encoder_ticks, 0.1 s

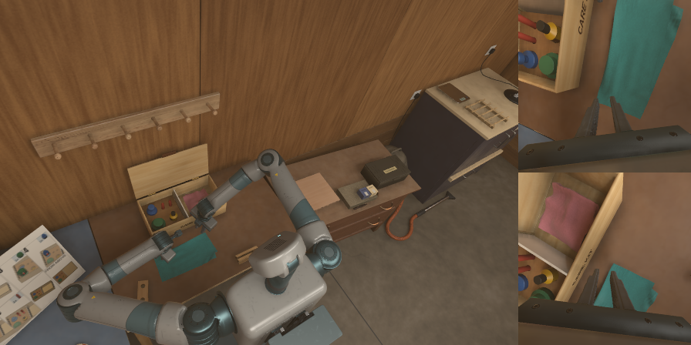R joints 99 9 -125 103 -101 54 -13, 574 7 64, 18 3 -98, -92 -36 -18, 26. L joints 71 49 -92 125 55 -82 11, 529 227 66, 26 1 -97, -90 -37 -24, 26. Torso joints 751. Base. Camera -151 355 1537, 47 -42 -77, -51 -85 14
3170,2148,623,3218,894,2667,1904,26,2851,2608,1003,3475,2674,1120,2172,26,751,0,0,2048

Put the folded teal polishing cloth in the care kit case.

3163,2125,644,3154,1025,2676,1528,26,2803,2593,1036,3564,2652,1049,2519,26,749,0,0,2048
